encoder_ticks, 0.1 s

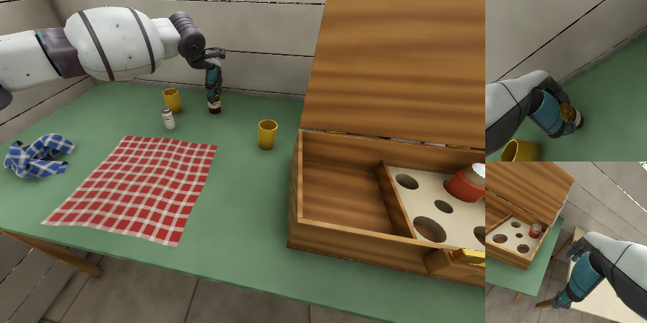R joints 135 116 -67 124 97 -82 12, 418 -595 280, 0 0 -100, 100 -4 0, 100, tips 21 -2 154, 30 118 154, 6 118 154. L joints 128 54 -94 89 65 -62 49, 905 343 75, 0 0 -100, -99 -12 0, 39, tips 22 -25 153, 30 -84 154, 5 -84 154. Torso joints 292. Base. Camera 251 24 443, 66 21 -72, 30 -95 0
3585,3364,1289,3464,3155,1111,2187,100,21,-2,154,30,118,154,6,118,154,3504,2660,982,3063,2783,1342,2610,39,22,-25,153,30,-84,154,5,-84,154,292,0,0,2048

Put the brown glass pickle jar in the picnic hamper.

3585,3365,1289,3464,3155,1111,2187,100,21,-3,154,30,118,154,6,118,154,3504,2661,982,3063,2783,1342,2610,24,23,-42,150,30,-71,151,6,-76,152,292,0,0,2048
